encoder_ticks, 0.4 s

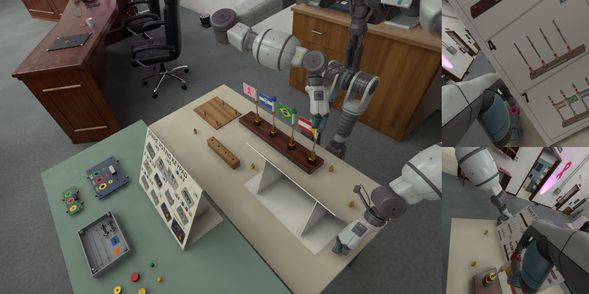R joints 87 20 -102 125 37 -68 71, 439 185 259, 3 1 -100, 71 70 3, 9, tips 25 36 133, 26 76 135, 9 56 81. L joints 60 66 -91 83 41 -22 52, 641 517 0, 1 0 -100, -100 0 -1, 10, tips 25 -36 133, 26 -77 135, 9 -55 81. Torso joints 566. Base. Camera 1125 620 1017, -32 -60 -73, -79 60 -14
3042,2277,892,3468,2468,1278,2858,9,25,36,133,26,76,135,9,56,81,2733,2800,1010,2995,2516,1800,2634,10,25,-36,133,26,-77,135,9,-55,81,566,0,0,2048

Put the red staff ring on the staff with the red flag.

3042,2277,891,3468,2466,1277,2858,10,25,35,133,26,77,135,9,56,81,2743,2810,1010,3010,2527,1790,2626,0,25,-40,132,27,-73,134,9,-55,81,566,0,0,2048
